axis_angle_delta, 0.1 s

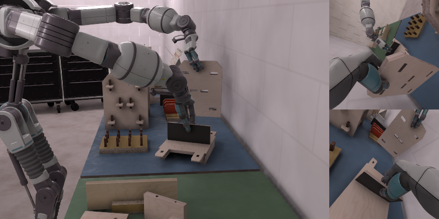R 751 -366 119, 19 -9 -98, 41 91 0, 4, tips 22 46 153, 33 70 154, 10 70 154. L 853 -11 320, 47 -16 -87, 32 95 0, 19, tips 22 -39 153, 34 -79 154, 8 -78 155. Base. Camera 559 -1707 565, 6 96 -26, 100 -7 -1

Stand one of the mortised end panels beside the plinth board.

right position: 0.0 -0.1 -0.1; rotation: 0.19 -0.36 -0.91 0.1; gripper: 0.0; thumb: 0.4 2.0 -0.7; index: -0.2 -0.9 -0.3; middle: -0.1 -1.1 -0.5
left position: 0.0 -5.7 -1.0; rotation: -0.01 -0.32 -0.95 1.6; gripper: 0.4; thumb: 0.0 -2.1 -0.7; index: -0.2 1.1 -0.3; middle: -0.1 1.2 -0.5
base: 0.0 0.0 0.0
